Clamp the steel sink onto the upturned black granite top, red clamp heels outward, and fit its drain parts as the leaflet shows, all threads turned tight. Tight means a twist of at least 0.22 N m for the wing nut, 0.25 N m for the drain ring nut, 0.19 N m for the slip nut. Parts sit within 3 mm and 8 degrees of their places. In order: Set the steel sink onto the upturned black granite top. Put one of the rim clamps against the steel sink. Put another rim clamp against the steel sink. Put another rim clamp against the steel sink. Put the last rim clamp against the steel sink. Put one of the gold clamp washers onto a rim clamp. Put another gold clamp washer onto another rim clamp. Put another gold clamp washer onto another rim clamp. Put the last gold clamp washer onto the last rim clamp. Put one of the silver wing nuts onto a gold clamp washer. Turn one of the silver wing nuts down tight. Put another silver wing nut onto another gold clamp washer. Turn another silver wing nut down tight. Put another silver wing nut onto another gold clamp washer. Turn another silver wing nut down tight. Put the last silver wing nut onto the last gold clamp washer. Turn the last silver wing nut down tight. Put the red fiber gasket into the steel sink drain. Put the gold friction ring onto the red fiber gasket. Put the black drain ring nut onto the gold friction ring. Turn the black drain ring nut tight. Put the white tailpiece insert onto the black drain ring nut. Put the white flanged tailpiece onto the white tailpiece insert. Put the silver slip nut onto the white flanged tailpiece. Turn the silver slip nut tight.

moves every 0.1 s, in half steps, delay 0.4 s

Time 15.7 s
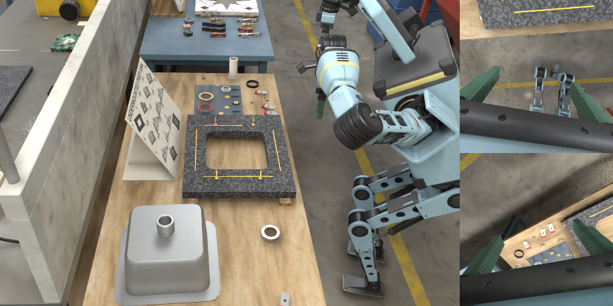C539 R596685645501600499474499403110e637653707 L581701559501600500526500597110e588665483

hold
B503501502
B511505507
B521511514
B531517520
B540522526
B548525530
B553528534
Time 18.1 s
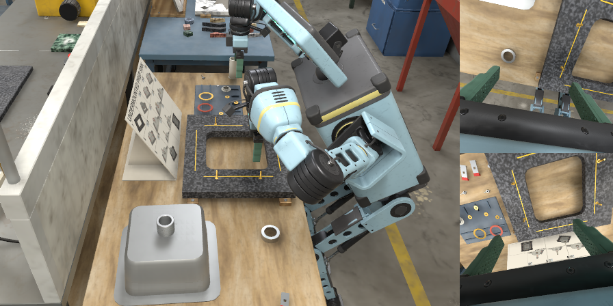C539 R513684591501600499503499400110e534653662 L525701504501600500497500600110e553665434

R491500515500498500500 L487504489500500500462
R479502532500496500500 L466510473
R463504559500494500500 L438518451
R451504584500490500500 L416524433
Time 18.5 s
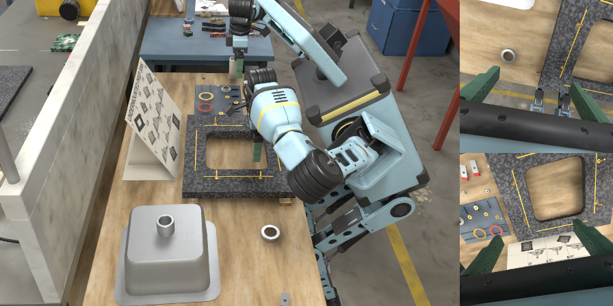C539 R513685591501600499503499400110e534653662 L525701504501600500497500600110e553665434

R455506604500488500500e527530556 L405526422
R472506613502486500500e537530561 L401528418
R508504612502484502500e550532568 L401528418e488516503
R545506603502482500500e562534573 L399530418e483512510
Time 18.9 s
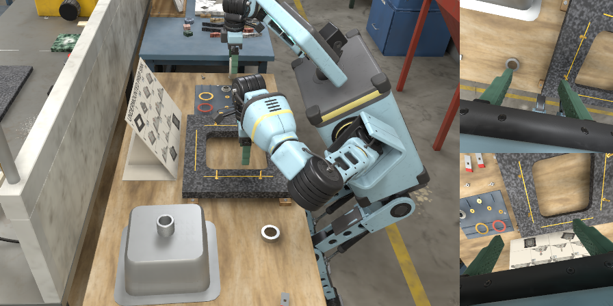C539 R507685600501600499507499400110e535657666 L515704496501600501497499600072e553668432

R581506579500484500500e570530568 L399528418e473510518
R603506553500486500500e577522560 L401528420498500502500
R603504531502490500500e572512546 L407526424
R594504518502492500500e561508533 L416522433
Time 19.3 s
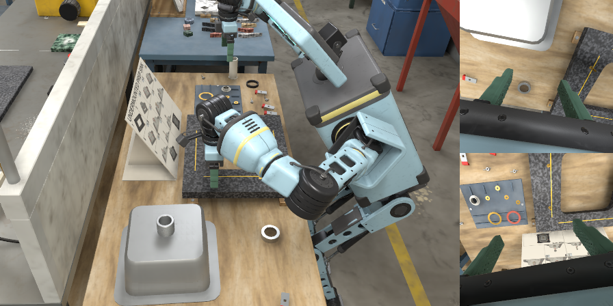C539 R504686625500600499519499402110e543664680 L493710479501600501497499600072e552674431

R569504510e544506522 L438516451
R543502504e527500512 L461510471
R520500500 L481504488
hold
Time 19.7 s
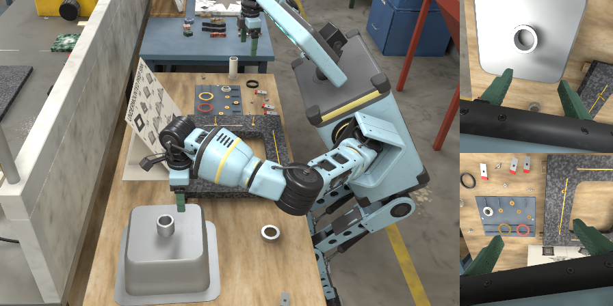C539 R523687635499600500527500404110e559669693 L474715464501600501497499600072e545676436

hold
hold
R500500500
hold
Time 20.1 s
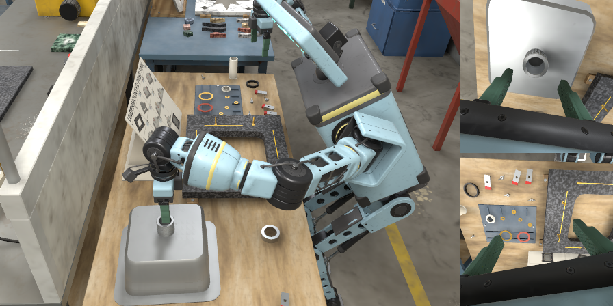C539 R533688637500600500529500404110e566670697 L465718456501600500497500600072e540677441

L496516498
L488542495
L487556493
L492552497
L498546498
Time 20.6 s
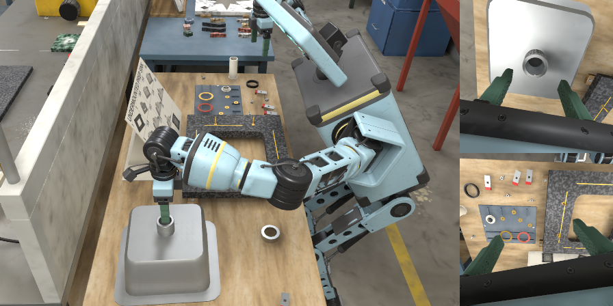C539 R533688637500600500529500404110e566670697 L465718456500600500497500600072e540677441

L500542500
L500534500
L500518500
hold
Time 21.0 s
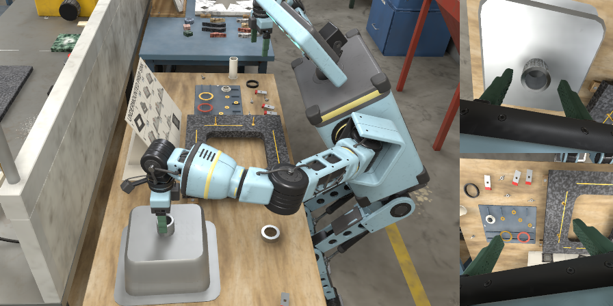C539 R533688637500600500529500404110e566670697 L462728455500600500497500600072e538682441

L500500500
L500500500500498500460
L500500500500498500460
L500500500500500500460
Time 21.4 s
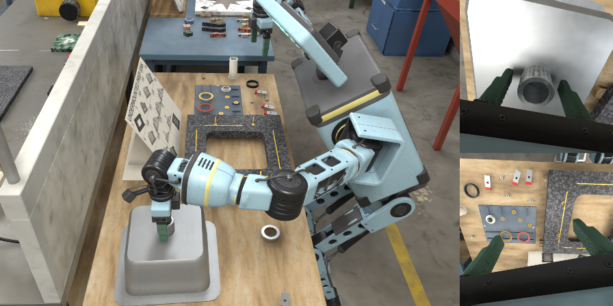C539 R533688637500600500529500404110e566670697 L463735455500600500497500600072e539685440

L500500500500500500460
L500500500500500500490
L500500500500500500490
L500500500500500500490
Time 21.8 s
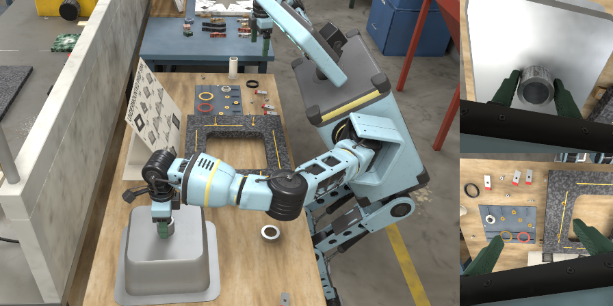C539 R533688637500600500529500404110e566670697 L463735455500600500496500600046e539685440

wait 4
L500480500
L502460504
L510440525e506472501
L522428548e506468501
L527424562e506466503
L528428564e506466505
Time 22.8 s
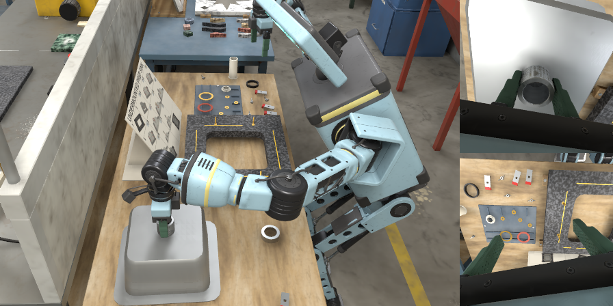C539 R533688637500600500529500404110e566670697 L463734455500600500496500600046e539685440

L530428566e505466508
L532428568500502500500e501468512
L530426568e498464518
L528426568e496464522
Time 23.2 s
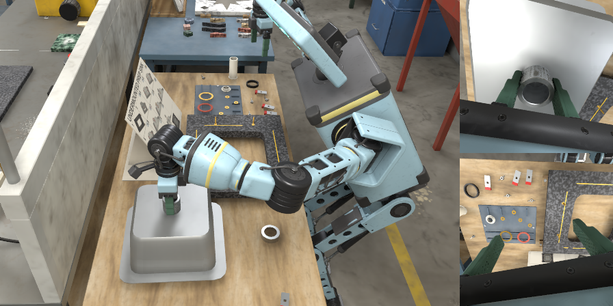C539 R533688637500600500529500404110e566670697 L467720465500600500495500600046e540679440

L530428566500502502500e496466522
L532430568e496464524
L532436572500502500500e493464531
L535450577500502500500e491472531
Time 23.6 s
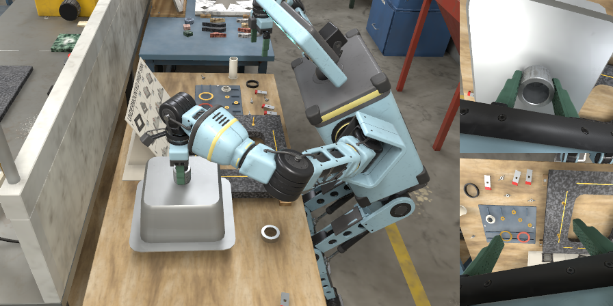C539 R533688637500600500529500404110e566670697 L474706480500600500496500600045e540672443

L535472583e490478529
L537494585500504500500e490484527
L539508585e486492527
L539514585e484494529
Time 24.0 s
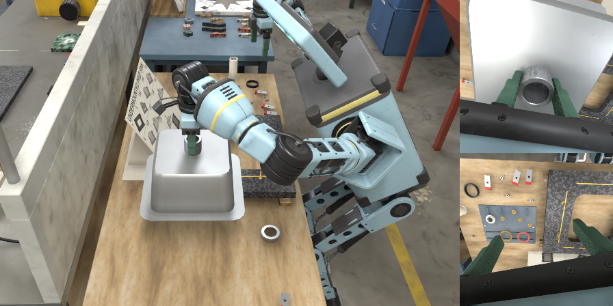C539 R533688637500600500529500404110e566670697 L481692495500600500497500600045e538664448

L538516587500502500500e483494534
L538518587e481492540
L538518587500502500500e482490544
L539516585e482488550
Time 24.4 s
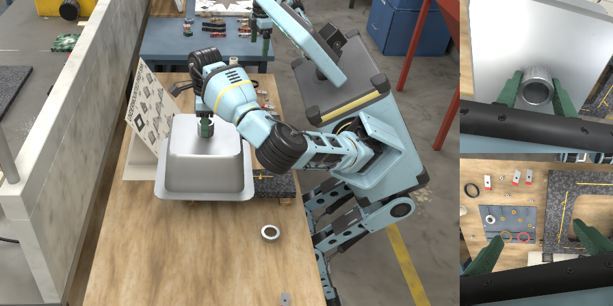C539 R533688637500600500529500404110e566670697 L489693514500600500498500600045e535661454

L539516585500502500500e481492554
L538516587500504500500e481494558
L538516587e483492564
L539516585e486492565
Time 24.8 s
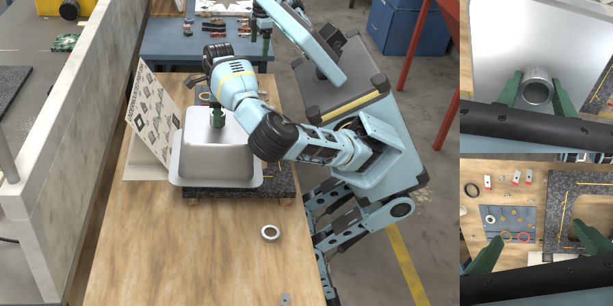C539 R533688637500600500529500404110e566670697 L498698533500600500499500600045e531660463

L539516585e488494567
L537516583e490494571
L532512572e494496565
L525510556e496500551
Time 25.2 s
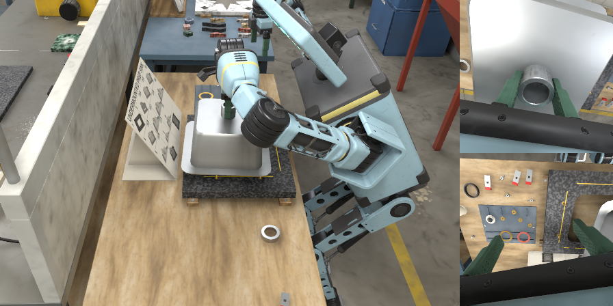C539 R533688637500600500529500404110e566670697 L506703552500600500500500600045e527659475

L513514529e499500530
L503516508
L500506498
hold
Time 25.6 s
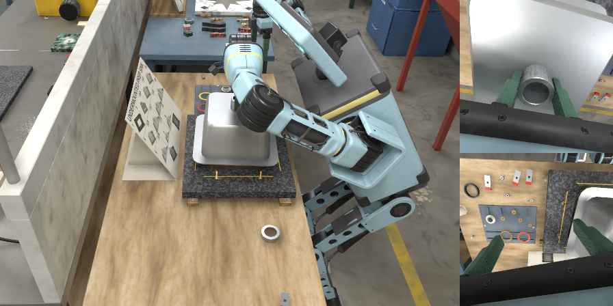C539 R533688637500600500529500404110e566670697 L514707569500600500500500600045e525658490

hold
hold
L500494500
hold
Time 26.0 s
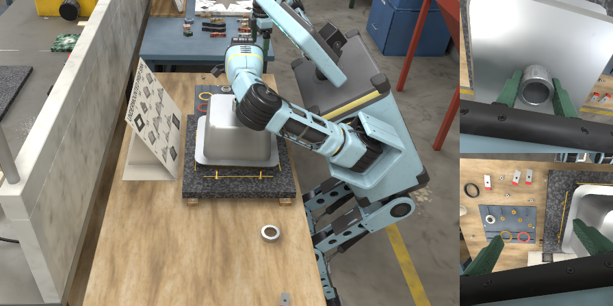C539 R533688637500600500529500404110e566670697 L515711571500600500500500600045e524659494

L500498502500498500500
L500506502500494500500
L500518502
L500528500
L500530500
L500524500
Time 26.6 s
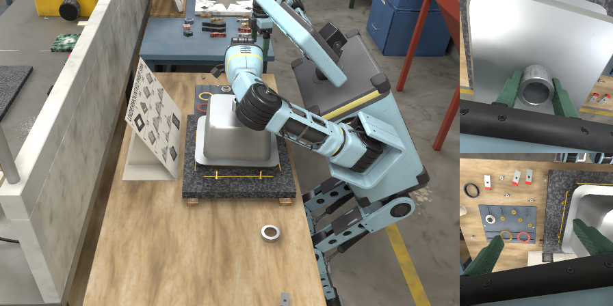C539 R533688637500600500529500404110e566670697 L515711571500600500500500600045e524659494

L500516500
L502512500
L502506500
L502502500
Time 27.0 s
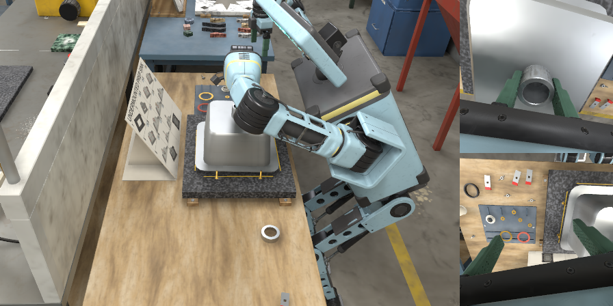C539 R533688637500600500529500404110e566670697 L515719572500600500498500600045e522662494

L500500500498500502500
L500500500
hold
hold
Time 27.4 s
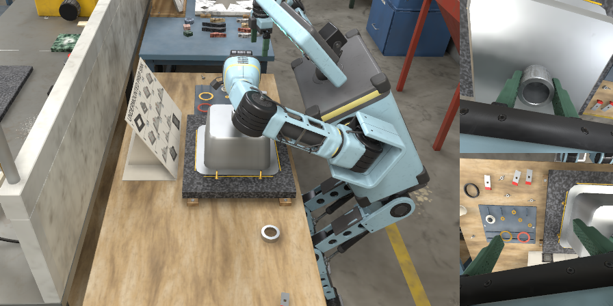C539 R533688637500600500529500404110e566670697 L515722572501600501498499600045e522664494

L500494500500500500500
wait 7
L500500500500500500521
hold
hold
hold
R500502502500504500460 L502492500
